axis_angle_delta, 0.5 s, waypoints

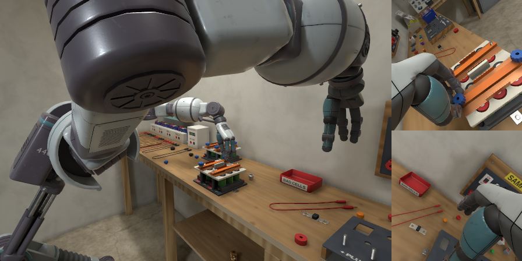R 584 -636 311, 0 0 -100, 100 0 0, 119, tips 21 -14 152, 30 130 154, 6 130 155. L 708 -105 111, 1 0 -100, 17 98 0, 9, tips 17 -44 151, 34 -80 155, 8 -68 151. Base. Camera -54 -834 464, 60 77 -20, 78 -62 -3

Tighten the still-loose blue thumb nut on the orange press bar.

right position: -0.1 0.0 0.0; rotation: 0.91 -0.30 -0.28 0.1; index: 0.0 0.0 0.0; middle: 0.0 0.0 0.0
left position: -0.5 -0.2 0.0; rotation: 0.04 0.02 -1.00 13.9; gripper: 0.1; thumb: 0.4 -1.9 -0.6; index: -0.3 1.9 -0.6; middle: 0.0 -0.2 0.1
base: 0.0 0.0 0.0
